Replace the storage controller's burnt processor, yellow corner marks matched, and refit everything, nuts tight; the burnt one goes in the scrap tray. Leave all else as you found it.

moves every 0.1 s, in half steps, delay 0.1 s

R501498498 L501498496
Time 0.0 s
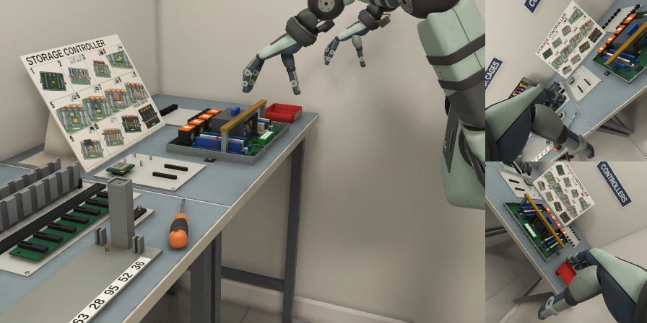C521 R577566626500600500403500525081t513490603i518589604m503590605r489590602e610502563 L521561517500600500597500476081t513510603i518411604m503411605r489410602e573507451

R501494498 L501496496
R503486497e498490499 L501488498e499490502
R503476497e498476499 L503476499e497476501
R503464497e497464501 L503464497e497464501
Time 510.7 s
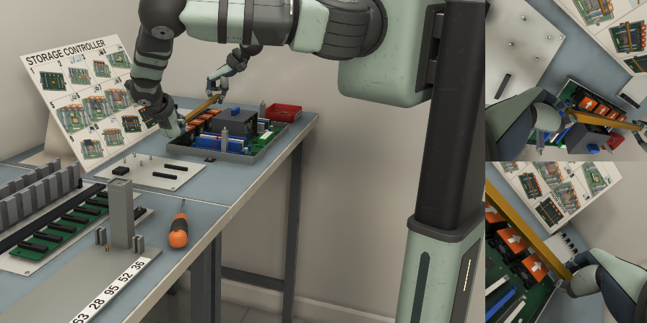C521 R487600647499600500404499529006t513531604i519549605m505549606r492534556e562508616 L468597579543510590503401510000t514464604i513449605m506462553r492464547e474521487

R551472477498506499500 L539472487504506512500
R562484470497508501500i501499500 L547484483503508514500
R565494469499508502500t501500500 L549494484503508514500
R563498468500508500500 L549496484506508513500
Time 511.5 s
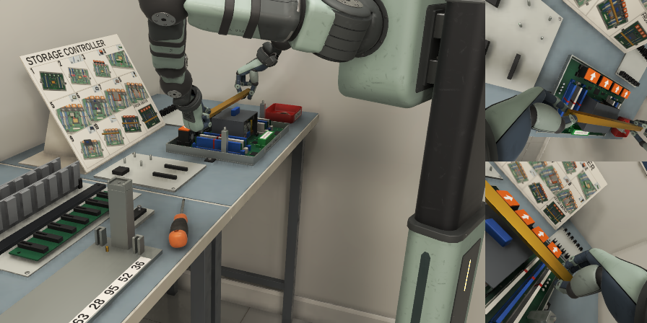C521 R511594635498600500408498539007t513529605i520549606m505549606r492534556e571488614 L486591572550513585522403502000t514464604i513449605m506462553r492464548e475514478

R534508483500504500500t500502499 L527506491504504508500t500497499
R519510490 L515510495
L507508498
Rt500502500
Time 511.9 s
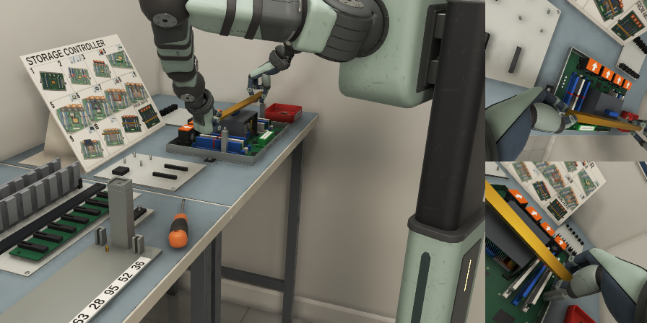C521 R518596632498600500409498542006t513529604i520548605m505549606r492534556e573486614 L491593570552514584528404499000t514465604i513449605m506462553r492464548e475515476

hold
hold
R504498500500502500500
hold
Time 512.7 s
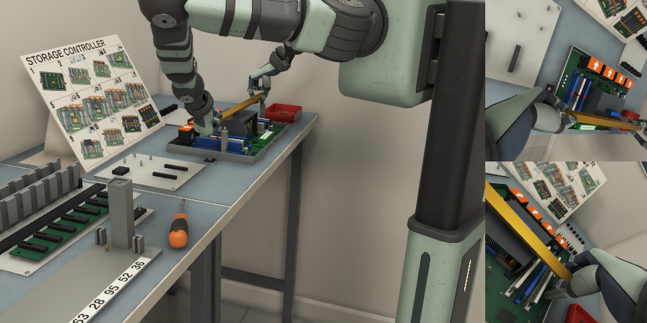C521 R518596632499600500409499542006t513530604i520548605m505549606r492534556e573486613 L492593571553514583525403500000t513465604i513449605m506462553r492464548e475515477

R503504499 L502506501489500477500
R504504500 L501506503489500477500
R504504500i500499500 L499504502491500479500
R504504500 L500502500493500485500
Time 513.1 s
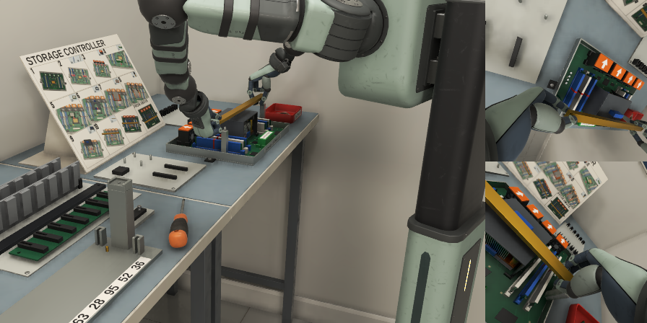C521 R518598632499600500409499542006t513531604i521549605m505549606r492534556e572487614 L491595571555511583510401507000t513465604i513449605m506462553r492464548e475516480

Rt500501500i499499500 L503502499496500492500
hold
hold
Ri499498500
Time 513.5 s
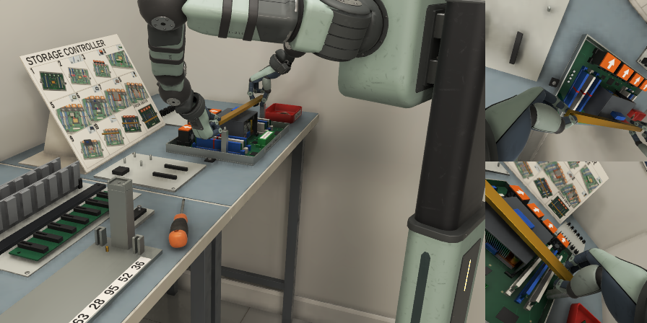C521 R519598632499600500409499542006t513530604i520549606m505549606r492534556e572487614 L491595571556510582502401510000t513465604i513449605m506462553r492464548e474517481

R502498501
Rt500501500
R504500500i500498499 L502500501
R505502498 L502502501
R505504498 L504502500
R503504499 L503504499
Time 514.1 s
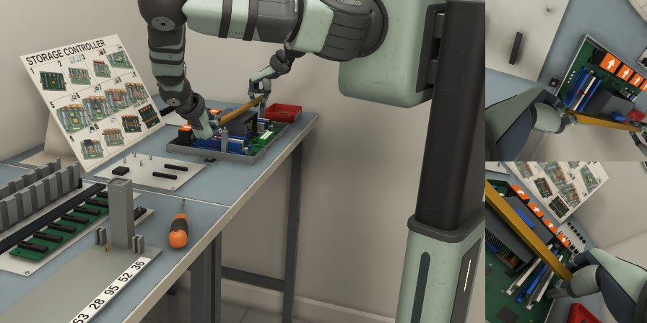C521 R519599632499600500409499542006t513530605i520548605m505549606r492534556e572487614 L491596571556510582503401510000t513465604i513449605m506462553r492464548e474517481

R502504501 L503506499
R502504501 L503508499
R503506499 L503510499
R503506499t500501500 L503508499
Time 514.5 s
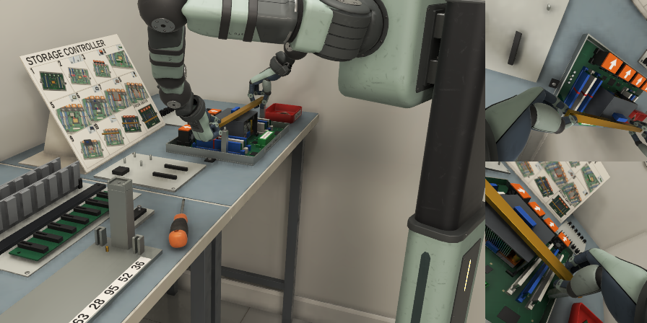C521 R519600632499600500409499542006t513530605i520548605m505549606r492534556e572489615 L491597571556510582503401510000t513465604i513449605m506462553r492464548e474518482

R503504499 L502506501
Ri500500499 L502504501
hold
hold
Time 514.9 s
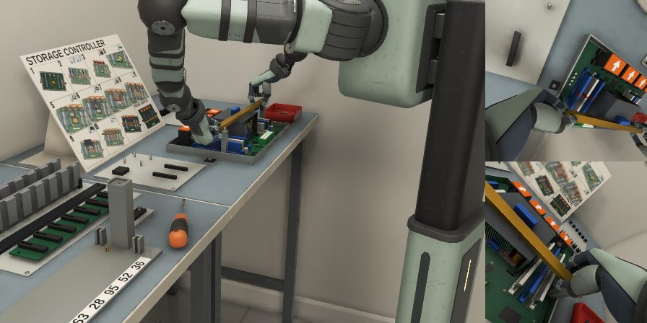C521 R519601632499600500409499542006t513530605i520548605m505549606r492534556e571489615 L491599571556510582503401510000t513465604i513449605m506462553r492464548e474519483

Rt500501499
Ri500499500
Lt500498499i500503499
Ri500499501 Lt499500500i500501500
Lt500501500i500499500
Li500499500
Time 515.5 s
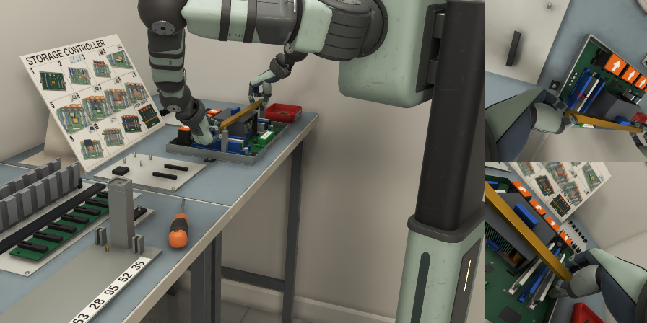C521 R519601632499600500409499542006t513530604i520549605m505549606r492534556e571489615 L491599571556510582503401510000t513466604i513449605m506462553r492464548e474519483

Lt501501500i500499500
Lt500502500i500499500
Ri500498499 Lt500505500i500495500
Lt500513500i500490500m500500502r500501504
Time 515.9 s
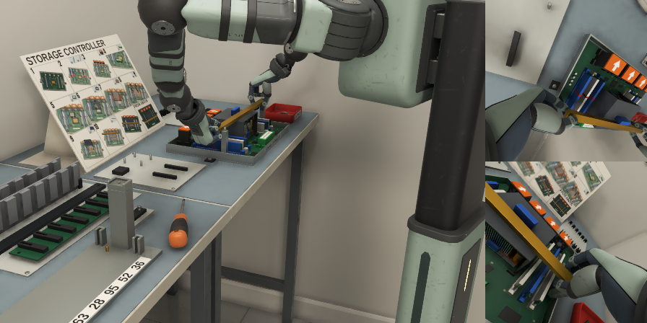C521 R519601632499600500409499542006t513530604i520549606m505549606r492534556e571489615 L491599571556510582503401510000t513467604i513447605m506462553r492464548e474519483

Lt500515500i500488500m500502504r500502505
Li500493500m500500505r500502505
Ri499500500 Li500498500m500500505r500501504
Rt499501501 Li500502500m500500505
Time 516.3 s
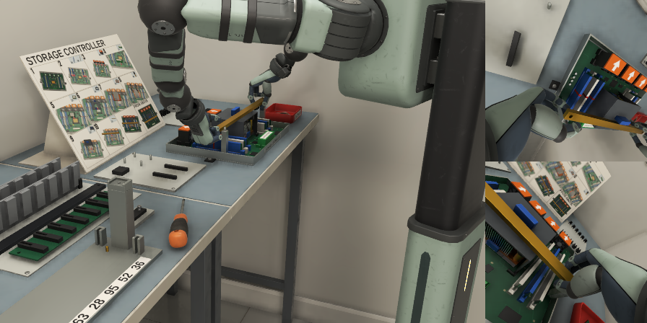C521 R519601632499600500409499542006t513530604i520548605m505549606r492534556e571489615 L491599571556510582503401510018t513480604i513436605m506463557r492466552e474519483

L500498494i500503500r500500502
L498500482
Rt500501500 L495498474499504502500
L492496471497508507500m500500501
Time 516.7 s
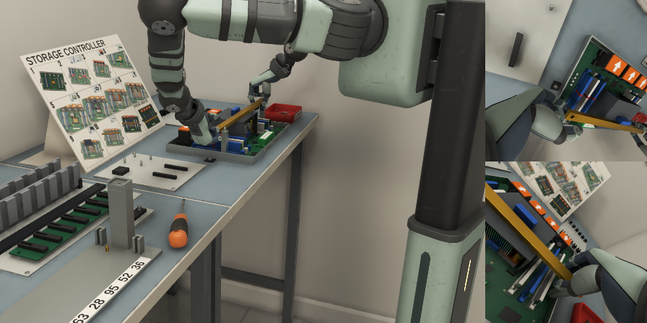C521 R519601632499600500409499542006t512530605i519548605m505549606r492534556e571489615 L490599570556510582503401510019t513483604i513438605m506463562r492466555e474519481

Rt501501499 L491490479496512518500
Ri501500500 L495486490493518525500
R504500501 L500482500491520529500e503466520
L502482505493522530500
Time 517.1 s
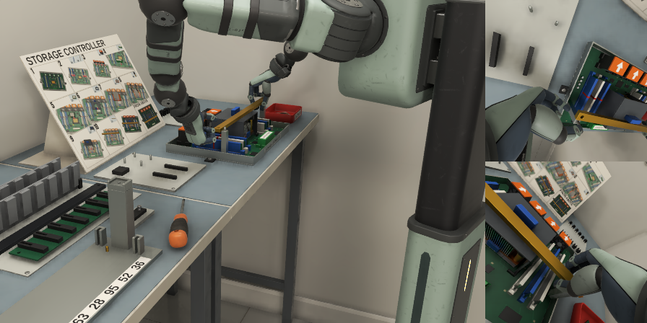C521 R519601632499600500409499542005t512530605i519548605m505549606r492534556e571489615 L488598565562519576515402512019t513483604i513438605m506463562r492466555e475514481

L502482505493522530500
Rt500500499 L501482503491522529500
L503482503491522529500
L504484506493522530500
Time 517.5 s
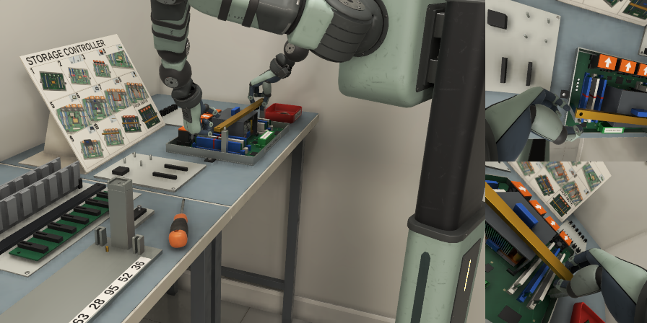C521 R519601632499600500409499542006t513530604i520549605m505549606r492534556e571490615 L488595565567537564538408513019t513483604i513438605m506463562r492466555e476505486

L505486508493522530500
Rt500500501 L505486508491522529500
Rt500499500i499499499m500499499 L505488508491522529500
Rt501504499i499497499m500496498r500500499 L507490509493522530500
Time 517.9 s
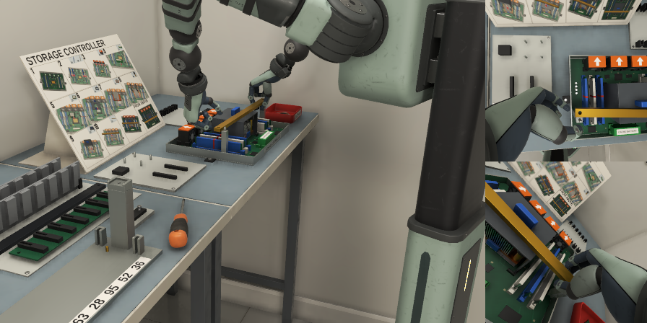C521 R519601632499600500409499542006t513530604i520549605m505549606r492534556e571490615 L489592566567556550559420510019t513483604i513438605m506463562r492466555e479497494

Rt501509497i499495499m500495498r500500497 L509490510493522530500
Rt501510497i499495499m500495498 L508492512493520530500
Ri499495498 L510494514493520530500
Rt500504499i499496499r500500498 L511494515493522530500
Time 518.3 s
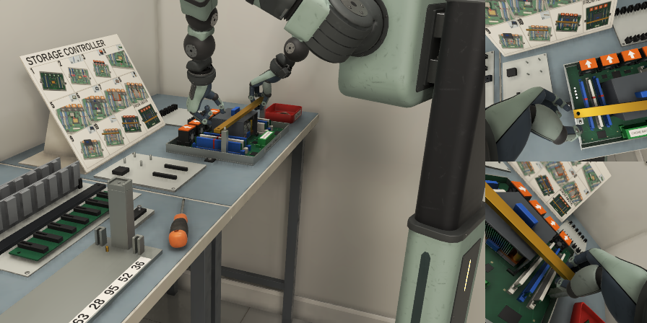C521 R519601632499600500409499542000t513535602i519546605m505544604r492534553e571489615 L489591568559572536577436503019t513483604i513438605m506463562r492466555e484490503

Rt500501500i500498499r500500498 L511496515491522529500
Rt500499501i500499500m500501501r500500498 L511498515491522529500
Rt500498501i501500500r500500498 L511498515493522530500
Rr500501499 L511498515493522530500
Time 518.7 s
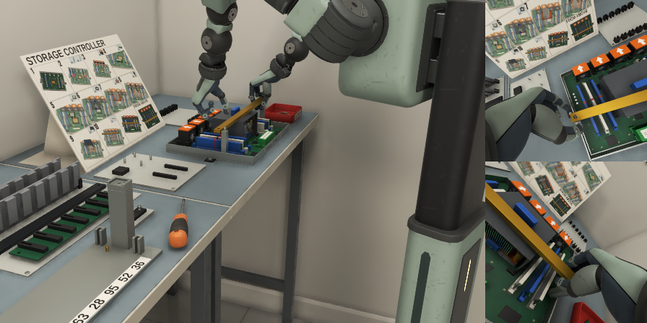C521 R519601632499600500409499542000t513534603i519545604m505543603r492534551e571489615 L491591572546586522589454492019t513483604i513438605m506463562r492466555e491485514

L513500516493522530500
Rt500499500r500500501 L513500518493520530500
Rr500500502 L513500518493520530500
Rm500501501 L511502515494522528500
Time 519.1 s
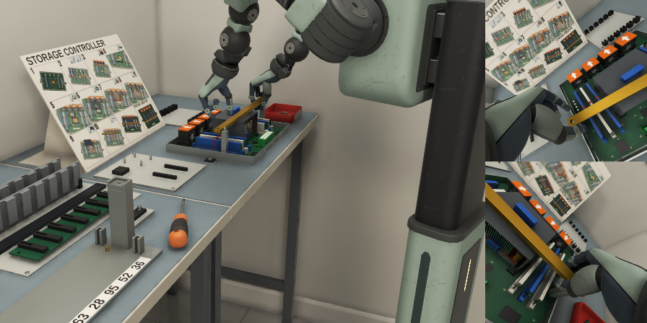C521 R519601632499600500409499542000t513532604i520546605m505544604r492535550e571489615 L492591575528595511594474479019t513483604i513438605m506463562r492466555e500483526

Rr500500502 L512504513492522527500
L512504513492520527500
Rr500499502 L510506512495516524500
L508510507496512516500
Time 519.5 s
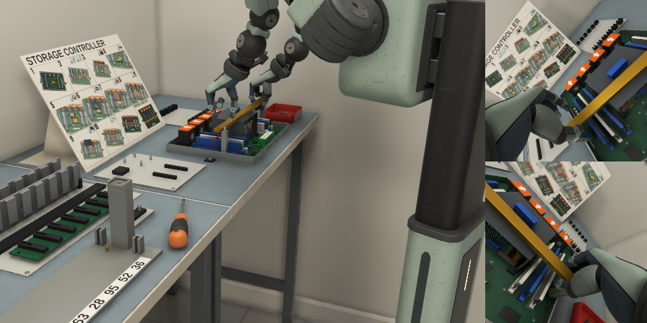C521 R519601632499600500409499542002t513531604i520546605m505545605r492534553e571489615 L494592579509600502593492464019t513483604i513438605m506463562r492466555e510483536

L504510501499508508500
L501506498
L501502498499500502500
L501498498
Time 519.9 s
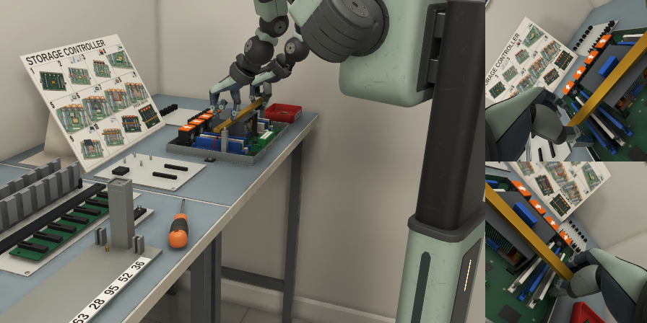C521 R519601632498600499409499542002t513531604i520546605m505545605r492534554e571490615 L495594580501600500591499458019t513483604i513438605m506463562r492466555e513485541

Ri499500500
hold
R501502498
R499504497t500499500
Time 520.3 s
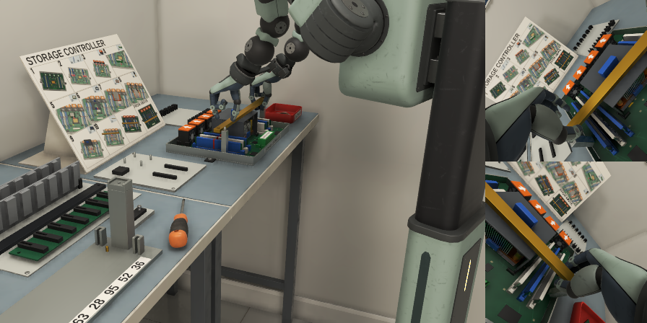C521 R519601632498600500409499542002t513531604i520546605m505545605r492534554e571490615 L495594580500600499591500459019t513483604i513438605m506463562r492466555e514485541

R501506498
R501506498i501503500m500504500r500500502
R501504498
R501504496m500503500
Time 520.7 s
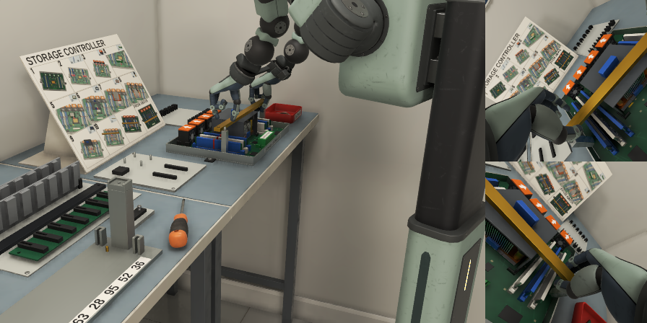C521 R519603632499600499409499542003t513531604i520547605m505546605r492534554e571491616 L495594580500600499591500459019t513483604i513438605m506463562r492466555e514485541

R501504496
R501504498
hold
hold
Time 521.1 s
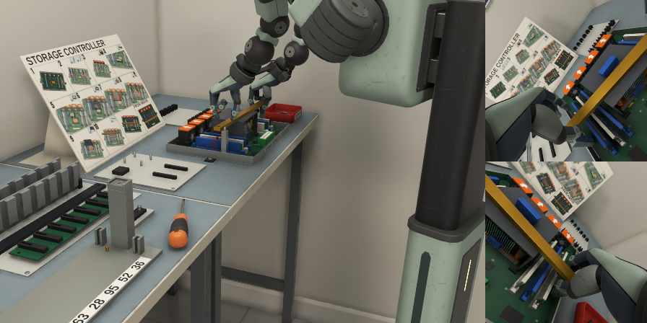C521 R519604632498600499409499542006t513531604i520549605m505549605r492534556e570492616 L495594580500600499591500459019t513483604i513438605m506463562r492466555e514485541

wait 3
Lt500503501i500496501m499500503
Rr500500499 Lt500511502i502487502m499496519
Lt500521501i504481501m499479536
Lt500524499i505477498m499459539
Lt500518497i505484497m499457525
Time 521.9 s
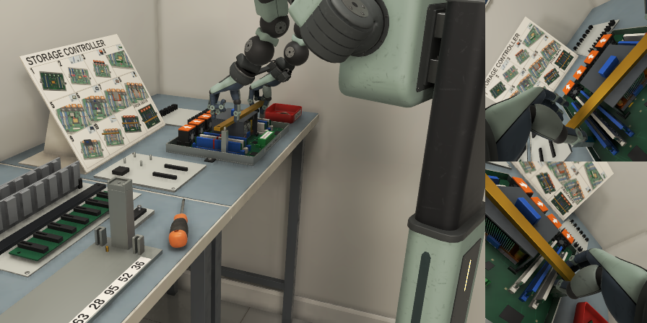C521 R519604632498600500409499542006t513531604i520549605m505549605r492534555e570492616 L495594580500600499591500459045t513497606i515423607m504455589r492466555e514485541

Li504491498m502464509
Rr500501501 Lm502480500
hold
hold
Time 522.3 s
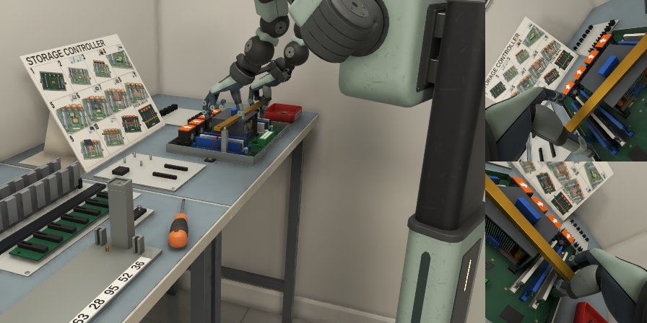C521 R519604632498600500409499542006t513531604i520549605m505549605r492534555e570492616 L495594580500600499591500459081t513510603i520411604m505412606r492466555e514485541

L500510496t500494502i500501501m500501500
L500520496502498501500t500490501i500504501m500505500
Rr500499500 L499530497t500487501i500508501m500509500
L499534497501500503500t500488500i500510501m500511500
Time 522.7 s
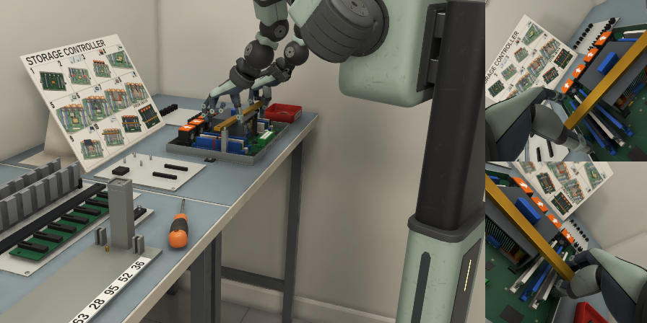C521 R519604632498600500409499542006t513531604i520549605m505549605r492535556e570492616 L494597580500600500591500460077t513504605i520414605m505414605r492466555e513487542

L500530496t500490500i500511500m500511500
L501522498t500490500i500510500m500511500
Lt500489500i500510500m500511500
L501502496t500488500i500511500m500512500
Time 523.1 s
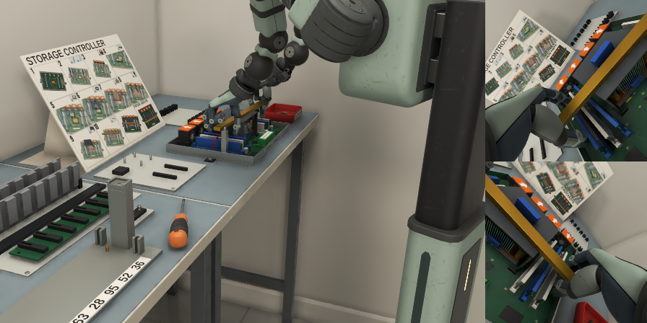C521 R519604632498600500409499542006t513531604i520549605m505549605r492534555e570492616 L494603580499600500591501459052t513491605i520427606m505427605r492466555e513492546

Lt500489500i500511500m500512500
Lt500490500i500511500m500512500
Rr500500501 Lt500490500i500511500m500511500
Lt500491500i500511500m500511500
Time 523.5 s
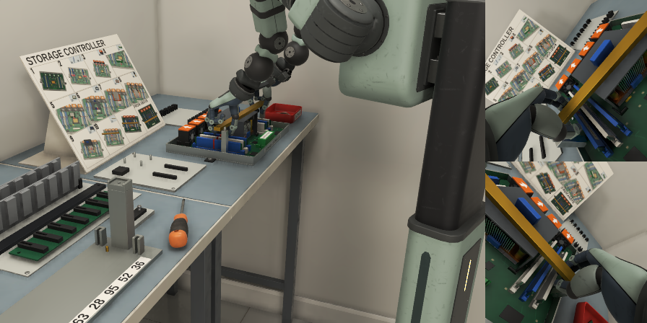C521 R519604632498600500409499542006t513531604i520549605m505549605r492534555e570492616 L494603579499600500591501459025t513479605i520440606m505441605r492466555e513493546

Lt500497500i500507500m500505500
L499500497t500498500
Lt501491497i499505498m500504498r500500499
Lt500498500i500502500m500502500r500500501
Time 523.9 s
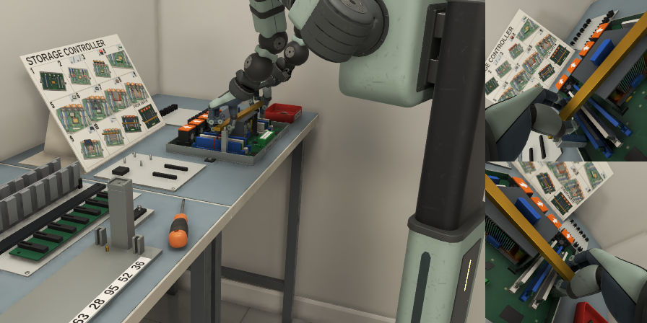C521 R519604632498600500409499542006t513531604i520549605m505549605r492534556e570492616 L494603579499600500591501459012t513473605i520448606m505448605r492466555e513493546

Lt500494498i500504499m500503499r499500500
Lt501490496i499506498m499505498r500500498
Rr500500499 Lt500502500i500499500m500500501r500499500
Lt500505502i500498501m500499501r500500501
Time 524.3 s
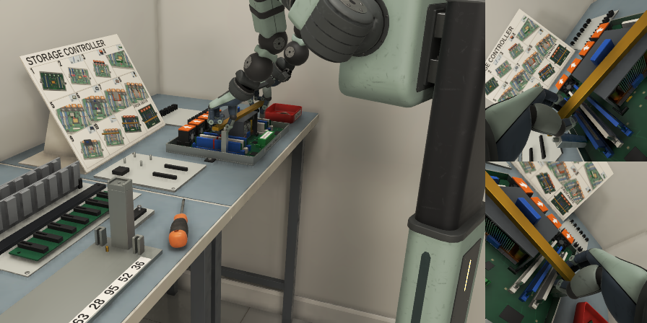C521 R519604632498600500409499542006t513531604i520549605m505549605r492534556e570492616 L494603579499600500591501459000t513464602i519454604m505453604r491466554e513493546

L501494498t499508503i501496502
L501486496
L501482496t500501500i501500500m500499500
Rr500500501 L501480498i500501499
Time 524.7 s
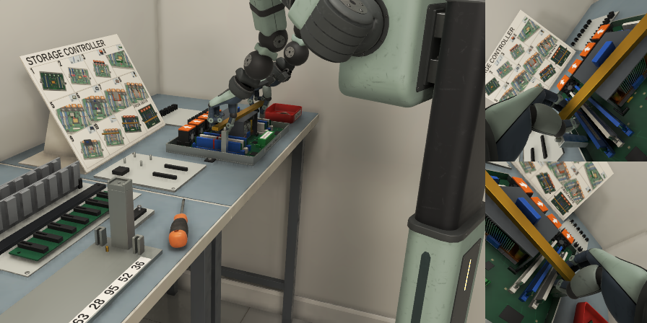C521 R519604632498600500409499542006t513531604i520549605m505549605r492534555e570492616 L494601579499600500591501459009t513472605i520449606m505451605r491466556e513492545

L505482498500498500500
L513488494500494500500
L515494493500492500500t500498500
L518498492500492500500i499502500e497510503
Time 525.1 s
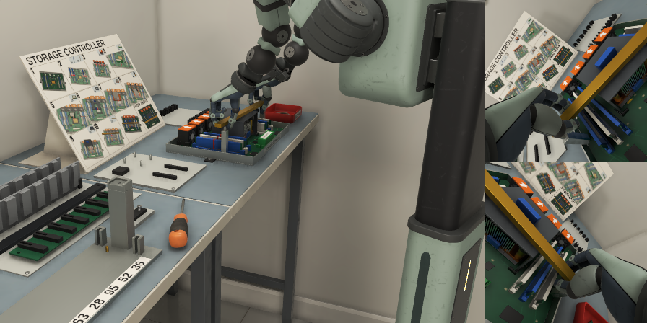C521 R519604632498600500409499542006t513531604i520549605m505549605r492534555e570492616 L495599579499600500592501462010t513472605i520449605m505450605r491466556e514489544

L514500492
L506498496500498500500t500498499
Lt500498499
hold
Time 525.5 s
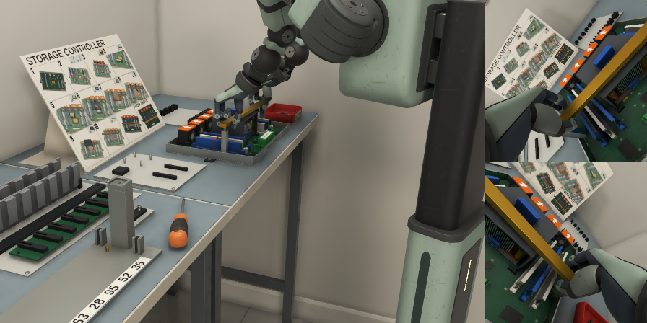C521 R519604632498600500409499542006t513530604i520549605m505549605r492534556e570492616 L497599578499600500594501465009t513471605i520450606m505450605r491466556e514490545

Li500502499
Lt500498500
L503500497
hold
L503504497
L501506498
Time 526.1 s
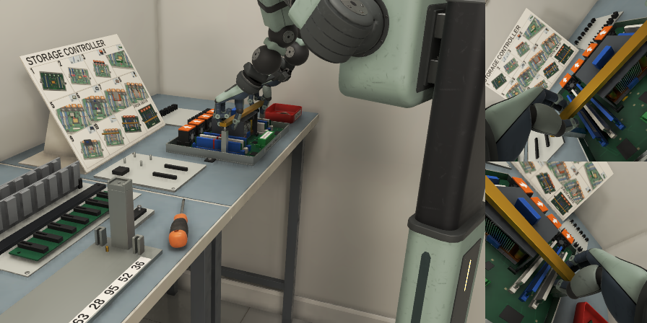C521 R519604632498600500409499542006t513530604i520549605m505549605r492534556e570492616 L498599578499600500594501465007t513470605i520451605m505450605r491466556e515490545

L501506498e485514499
L501508498e478516496
L501508498t500500499e479518499
L501508498i500499500
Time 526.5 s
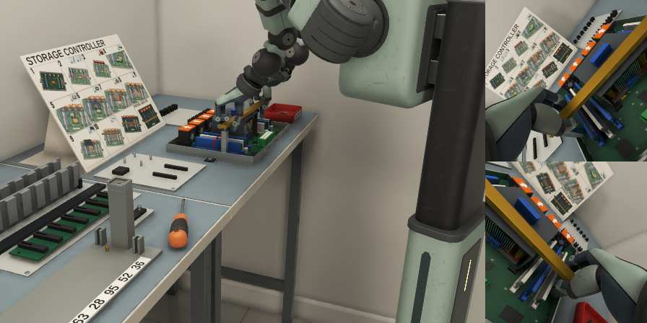C521 R519604632498600500409499542006t513530604i520549605m505549605r492534556e570492616 L498601578499600500594501465006t513470604i520452605m505450605r491466556e512492545

L501508498t500501500
hold
R503500499500502500500
Rr500501500 L501500496
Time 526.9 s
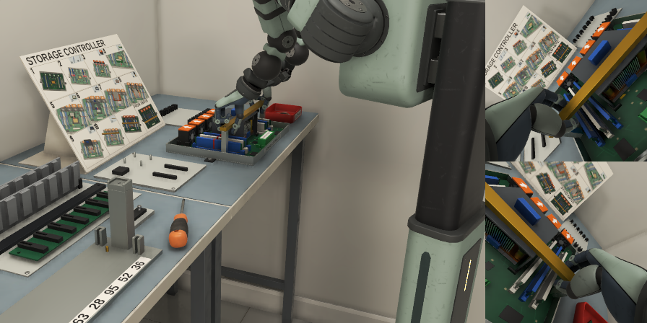C521 R519604632498600500409499542006t513530604i520549605m505549605r492534555e570492616 L498602578499600500594501465008t513471604i520451605m505450605r491466556e511494546

R501500496500500500500
hold
R501500498t500495500i500505500m500505500 Lt500504500i500496500m500496500
Rt500491500i500508500m500508500 Lt500508500i500492500m500493500
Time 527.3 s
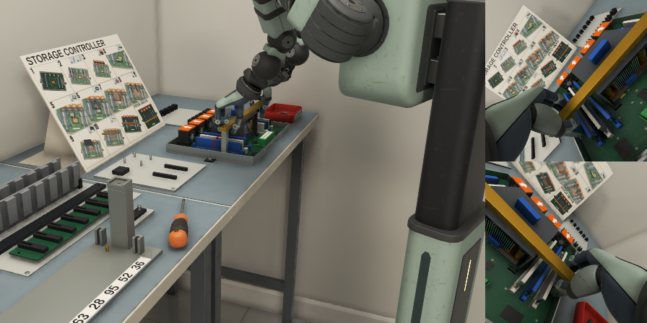C521 R519604632499600500410499543006t513530604i520549605m505549605r492535555e570492616 L498602578499600500594501465008t513471604i520451605m505450605r491466556e511495546

Rt500488500i500511500m500511500r500499501 Lt500511500i500489500m500490500
Rm500509500 Lm500492500
hold
hold
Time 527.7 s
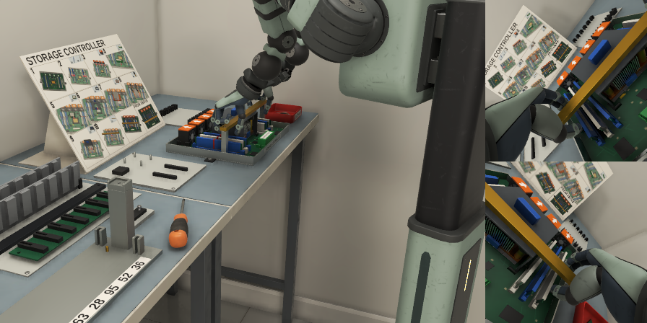C521 R519604632498600500410499543028t513519604i520560605m505560605r492534556e570492616 L498602578499600500594501465028t513481604i520440605m505440605r491466556e511495546

Lm500499500
hold
R501494498500498500500 L501494498
R501484498500494500500 L501482498
R501470498500490500500 L500470496
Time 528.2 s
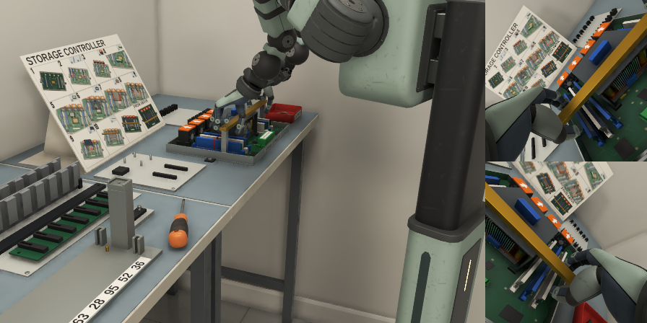C521 R519603632499600500409499541031t513518604i520561605m505561605r492534556e570491616 L498601578499600500594501465031t512482604i520439605m505439605r491466556e511494545

R502458501501488498500 L498462493
R504458506501490498500r500500499 L497464486
R508470512 L494476481499500497500
R507486511500498500500 L496490483
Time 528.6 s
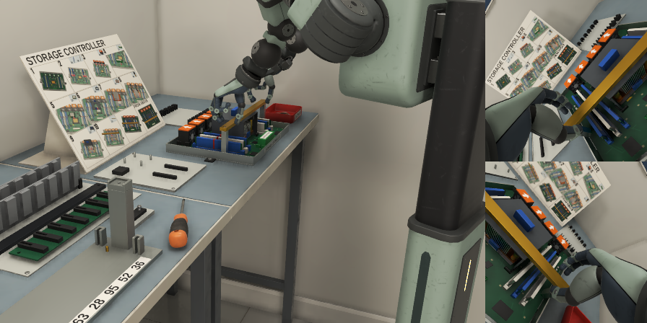C521 R520595633500600500406500535031t513518604i520561605m505561605r492534556e574486615 L497594576499600500594501465031t512482604i520439605m505439605r491466556e511488541

R502494507 L497496490500500500500
hold
hold
hold
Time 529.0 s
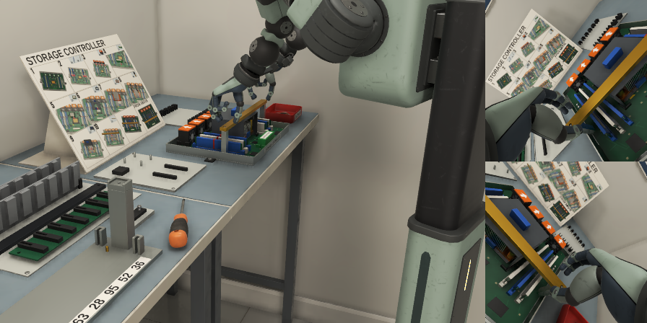C521 R520594635500600500406500534031t513518604i520561605m505561605r492534555e576485615 L497594575500600500594500465031t512482604i520439605m505439605r491466556e510486539

hold
hold
R500500496
R498500495
hold
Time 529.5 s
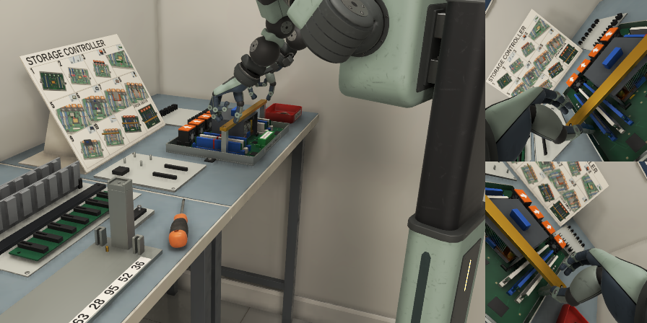C521 R520594635500600500406500534031t513518604i520561605m505561605r492534555e576485615 L497593575500600500594500465031t512482604i520439605m505439605r491466556e510486539

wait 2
Rt500502500i499498500m500497500 Lt500497500i500502500m500503500
Rt500504500i499496500m500495500 Lt500495500i500504500m500505500
Lm500505500
Ri500497500m500495500 Lt500496500i500503500m500505500
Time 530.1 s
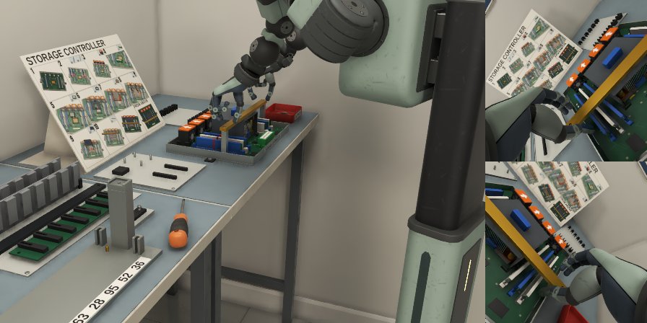C521 R520594635500600500406500534027t513519604i520559605m505559605r492534555e575485615 L497593575500600500594500465027t513480604i520441605m505441605r491466556e510486540

Rt500503500i500497500m500495500 Lt500496500i500503500m500505500
Ri500497500m500495500 Li500503500m500505500
Ri500497500m500495500 Lt500496500i500503500m500505500
Rt500503500i500497500m500495500 Lt500496500i500503500m500505500
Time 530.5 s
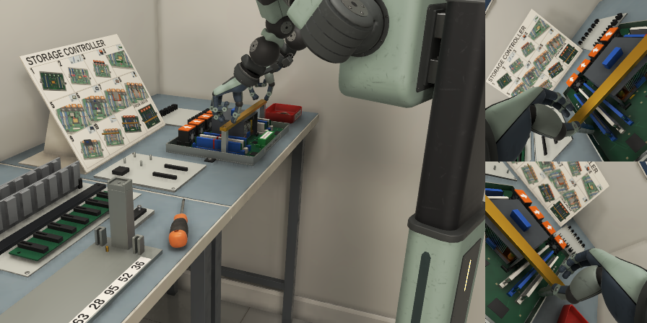C521 R520594635500600500406500534019t513523604i520555605m505553605r492534555e575485615 L497593575500600500594500465017t513475604i520445605m505447605r491466556e510486540

Ri500497500m500495500 Lt500496500i500503500m500505500
Rt500503500i500497500m500495500 Lt500496500i500503500m500505500
Rt500503500i500496500m500495500 Lt500496500i500504500m500505500
Rm500495500 Lt500496500m500505500
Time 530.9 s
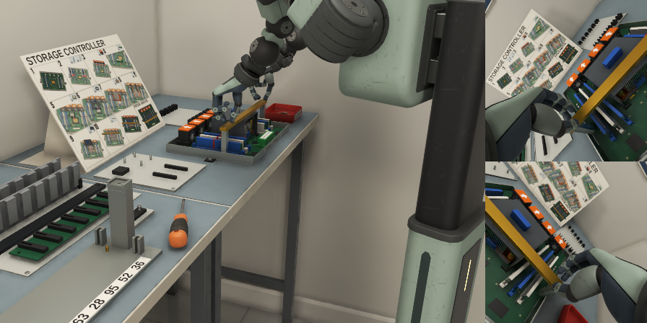C521 R520594635500600500406500534012t513525604i520552605m505547605r492534555e575485615 L497593575500600500594500465008t513471604i520448605m505453605r491466556e510486540

Rt500503501i500496501m500496500 Lt500496500i500504500
Rt500503501i500496501 Lt500496500i500504500
Rt500504500i500495500 Lt500496500i500504500
Rt500506500i500494499 Lt500496500i500504500
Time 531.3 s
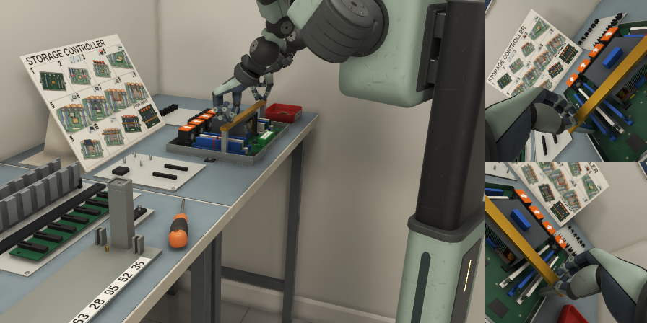C521 R520594635500600500406500534004t513528605i520548606m505542605r492534555e575485615 L497593575500600500594500465000t513467605i520452605m505458606r491466556e510486540

Rt500506500 Li500504501
Lt500496499i500501500m500503499r500500499
Rt500504499i500498500m500498499 Lt501483493i498507497m499509495r500500498
Rt501516493i498492497m499492496r500500499 Li498507496m499508495r500500497
